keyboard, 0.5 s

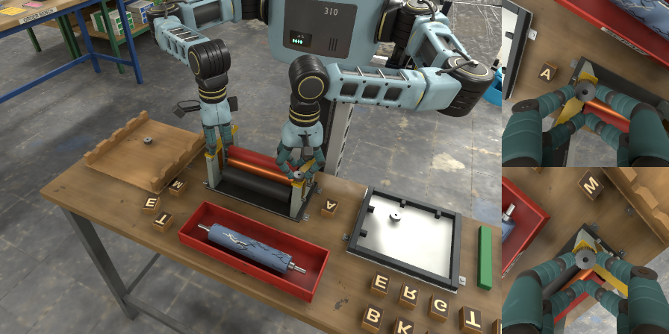R -85 508 640, 0 100 1, -28 -1 96, 19, tips 18 -17 131, 19 18 131, -19 5 127, -19 -6 127. L 102 509 552, 0 100 0, -100 0 1, 19, tips 18 17 130, 19 -18 131, -19 -6 127, -19 6 127. Base. Camera 1469, -1 67 74, 100 1 0

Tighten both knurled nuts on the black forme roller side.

R> a7 s18 e60 x15 L> d14 s12 e60 x15
